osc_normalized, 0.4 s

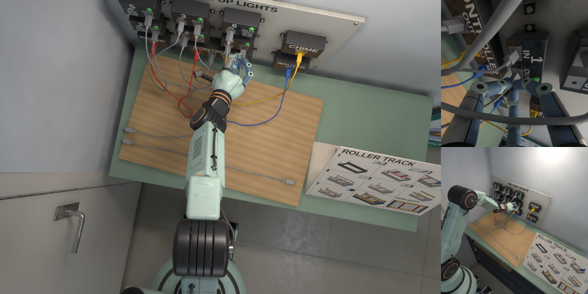R 691 5 1080, 89 -22 -40, 20 -60 77, 4, tips 0 -12 145, 5 3 143, -10 5 145. Base. Camera 347 27 2015, 8 -1 -100, 17 -98 2

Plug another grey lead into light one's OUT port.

[0.016, -0.001, 0.016, 0.000, 0.000, 0.000, 0.99, 0.000, 0.000, 0.000, 0.000, 0.000, 0.000, 0.000, 0.000, 0.000, 0.000, 0.000, 0.000]
